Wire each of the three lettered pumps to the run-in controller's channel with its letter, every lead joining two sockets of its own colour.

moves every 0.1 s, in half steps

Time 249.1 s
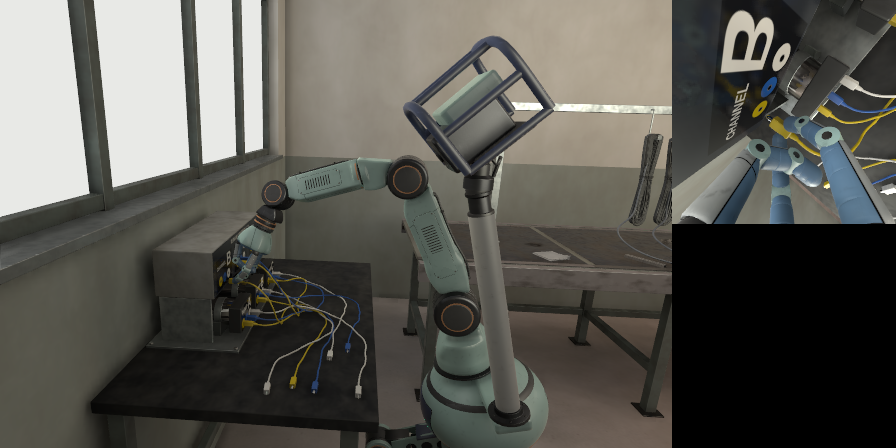C514 R435608517457589483590541487019t500529603i512501648m489501648e545534510

R496500500
hold
hold
hold
hold
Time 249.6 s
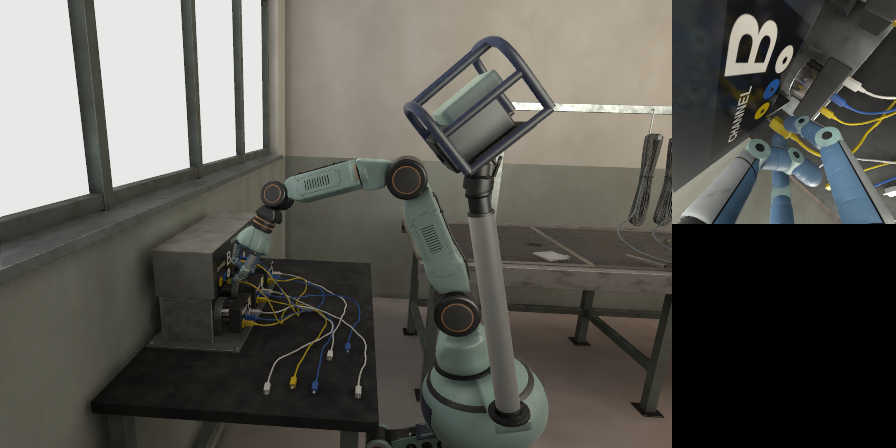C514 R434608517457589483590541487019t500528603i512501648m489501648e545534510

hold
hold
R496500500500498498500
R490502501500498496500
R486502501500498496500
R486500499500498498500
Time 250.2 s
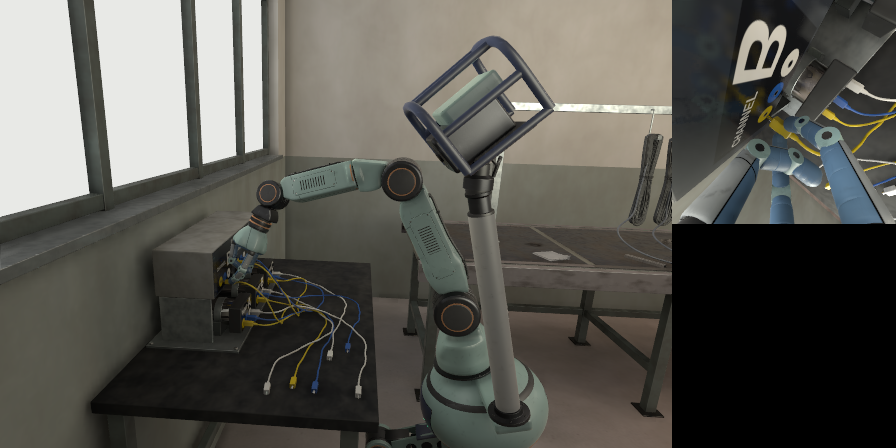C514 R432608517459590482591539488019t500529603i512501648m489501648e542535511

R486498499
R486498501
R486498501500500500500
R486500501
hold
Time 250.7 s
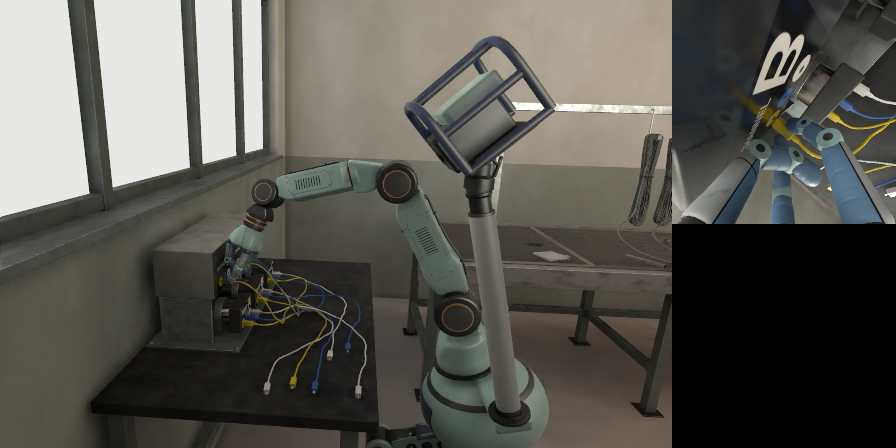C514 R429607517460590482592538488019t500528603i511505649m488503649e539537511

hold
R500504500
R504504500
R502504500
hold
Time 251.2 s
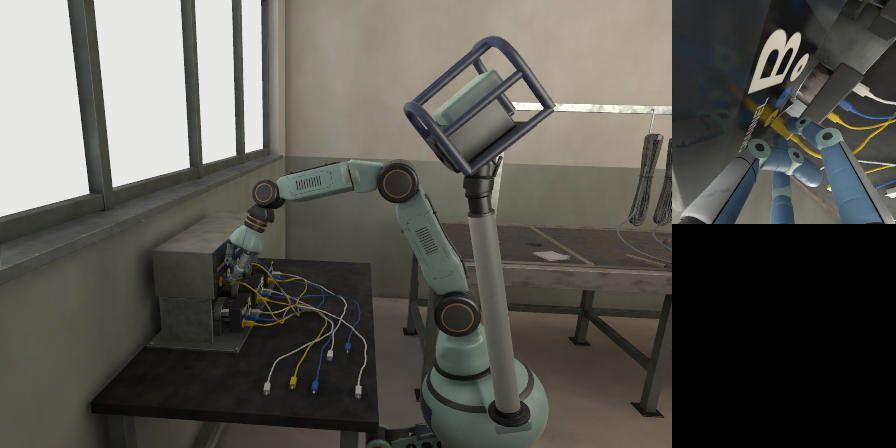C514 R430608517460590482591539488019t500529603i512504649m488502649e539536511

hold
Ri503502500m498502500
Ri507504500m490506500
Ri510506500m489506499
Rm488507499
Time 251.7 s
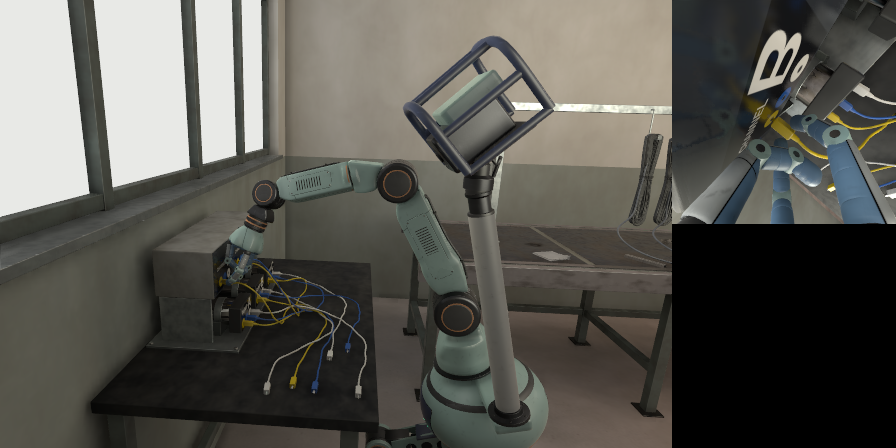C514 R430608517460590482591539488030t500528603i519508649m480507648e539536511

Rt500500499i501502499m498503499
Ri497501498m504501499
Rm506500500
hold
Rt500500501m502500500
hold
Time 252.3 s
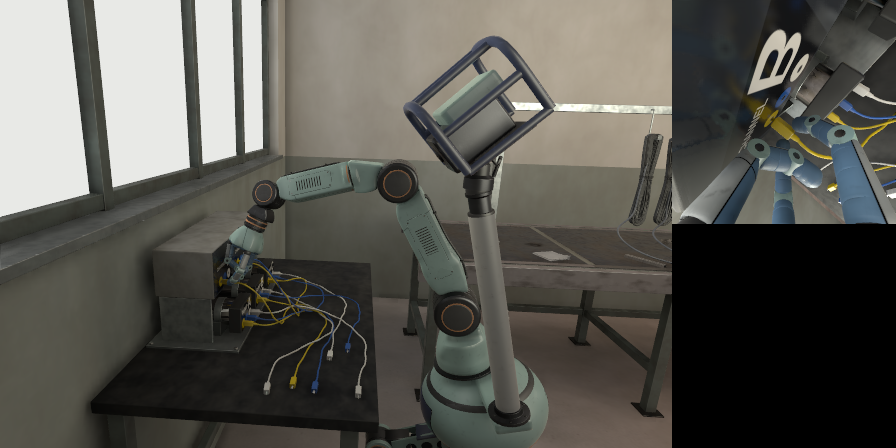C514 R430608517460590482591539488029t500529603i517509647m483509647e539536511

Rm501501499
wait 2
R504502500500500506500
R510502499501502512500
R518504499501504518500
R520506497501504522500
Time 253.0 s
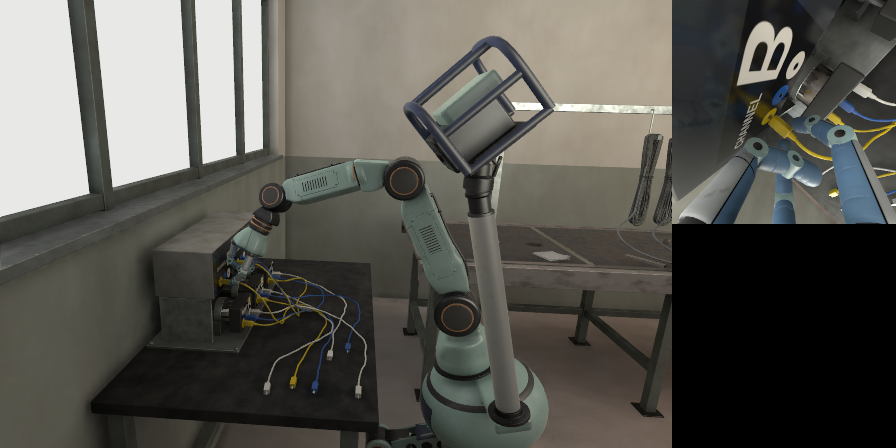C514 R432608517452586483588546487029t500529603i517509647m484510646e545534510

R516506497501502518500
R510506499501502512500
R504504502500502506500
R502502500
hold
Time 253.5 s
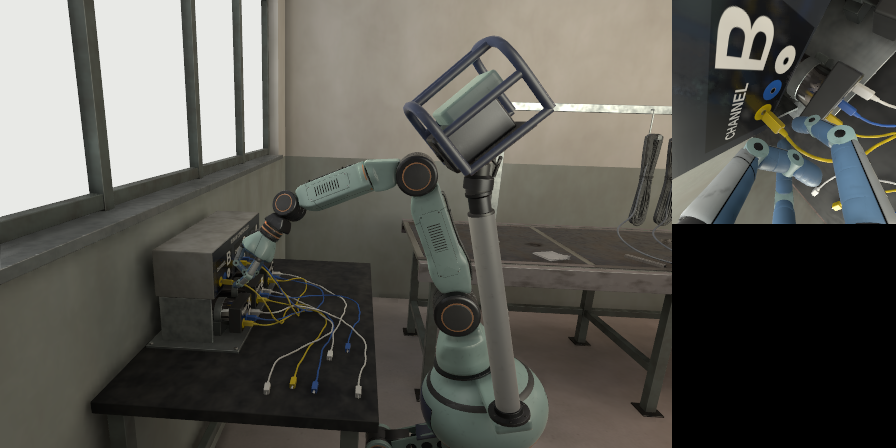C514 R434610516444581485582555486029t500529603i517509647m484510646e550531509

hold
Ri492495500m508495500
Ri487493497m513492498
hold
hold
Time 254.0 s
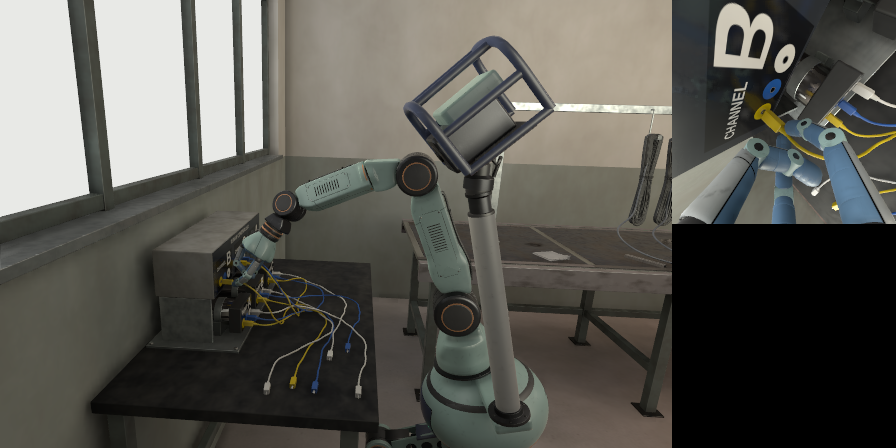C514 R434610516444581485583555486017t500528603i509504646m491505647e550531509

Ri490495496m510495495
Ri485494493m513493492
Ri480492490m517492489
Rt500500499i478493487m520491486
Ri477493485m523492484
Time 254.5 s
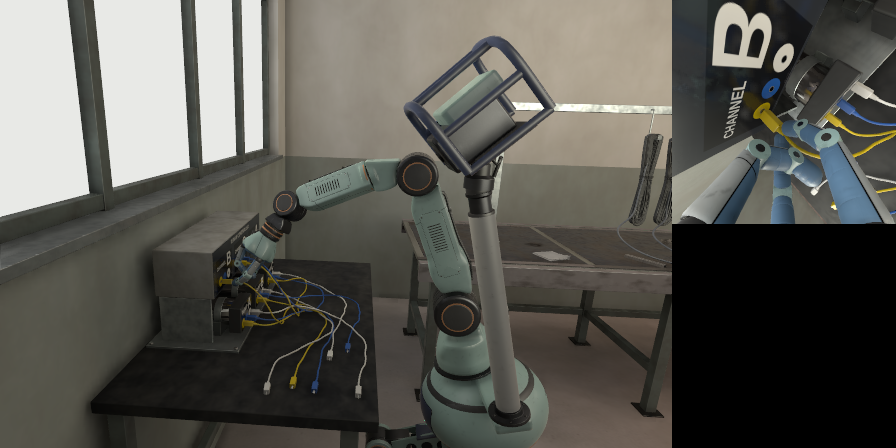C514 R434610516444581485583555486014t500528602i507502646m491502646e551531509

Ri476495484m524494484
hold
hold
R492500501
R488502501
R482502501
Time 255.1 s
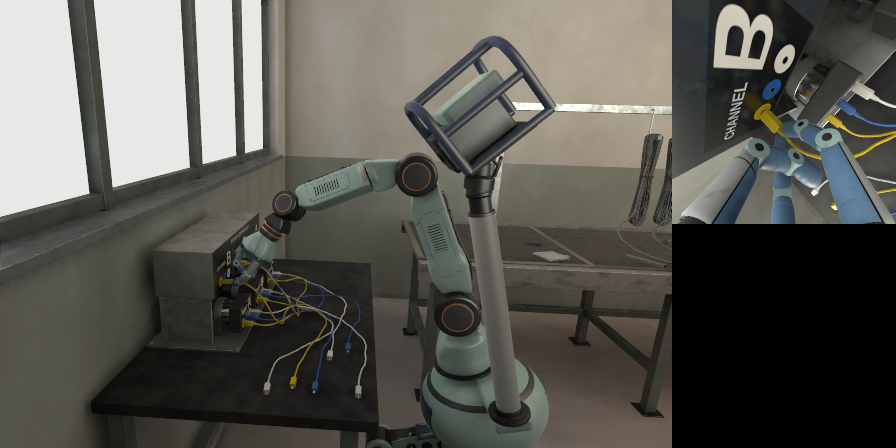C514 R434610516444581485583554486014t500528602i507502646m492503645e550532509

R476500502
R474500502
R474498502i496498498m507498498
R474500502i494493496m510493496
R480500501500500498500i491488492m515488492
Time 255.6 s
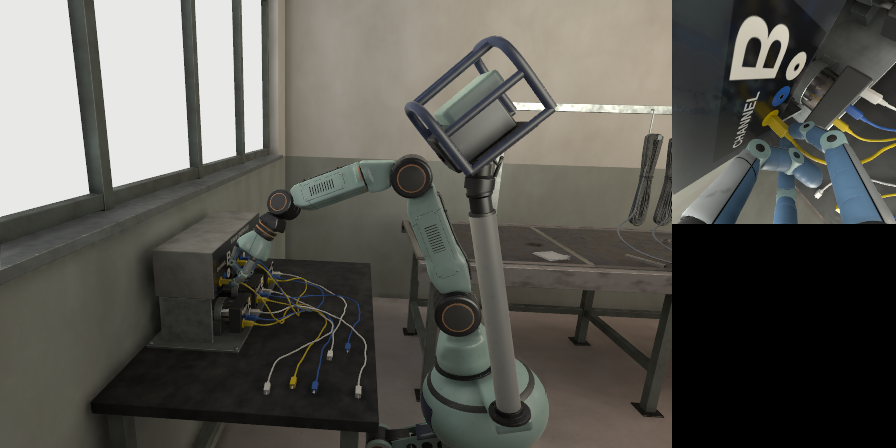C514 R431609517445582484583554486020t500528602i508510647m491510647e547533510

R488502501499500490500i487481489m515483490
R492504501499500484500i486478486m514482489
R492504501499500482500
R494502502499500486500
R492498503499502492500
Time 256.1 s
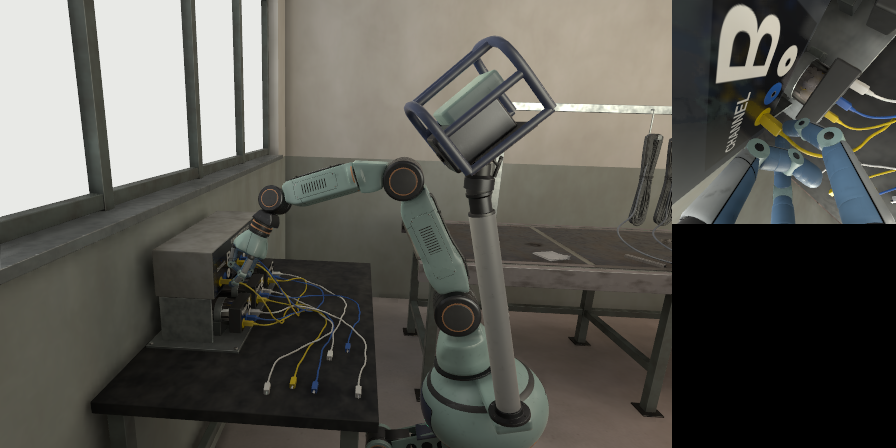C514 R432610516457589483590541486014t500528602i508501645m492502646e542535511

R490498503
hold
hold
Ri511506499m489506499
hold
Ri511506499m489506499
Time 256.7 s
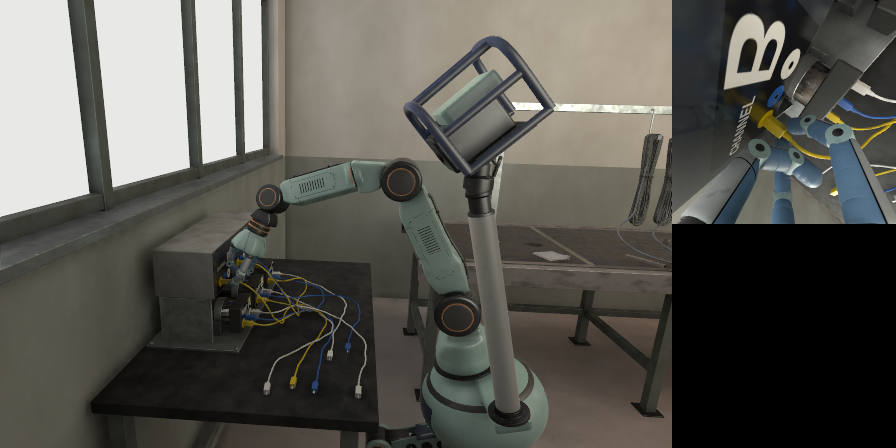C514 R431610516457589483590541485025t500528602i516505644m485506644e541535511

Rt500500501i510507500m489506500
Ri502504502m497503502
Ri498502503m502501502
hold
Ri496499501
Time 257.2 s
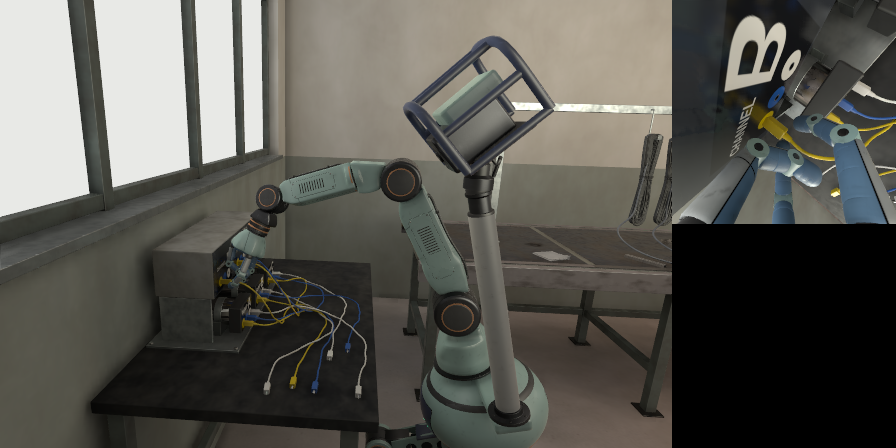C514 R431610516457589484590541485031t500529603i519510646m482509646e541535511

Rm502500500
hold
Ri499500500
hold
R500498500
R502494500
